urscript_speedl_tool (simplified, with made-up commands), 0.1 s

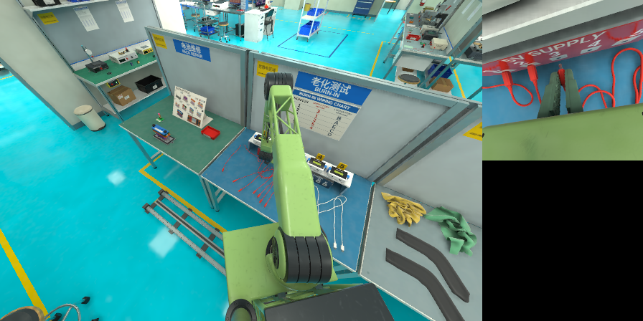R 241 1060 816, 27 87 42, 84 0 -55, 10. Base. Head -10 52. Camera 1088, 0 79 62, 100 0 0

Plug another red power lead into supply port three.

speedl(in_tool([0.023, -0.002, 0.013, 0.00, 0.00, 0.00]), a=5)
rq_move(255)
set_base([0.000, 0.000, 0.00])
set_head([0.00, 0.00])
